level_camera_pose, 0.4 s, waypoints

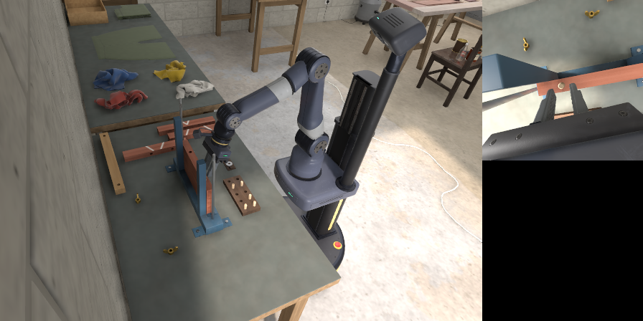R -63 814 850, -30 94 -17, -50 0 87, 28. Base. Camera 1789, 5 67 75, 100 -7 0
R484703463470594483450500587028 B500500500

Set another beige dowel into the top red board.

R504730483469594486458500591028
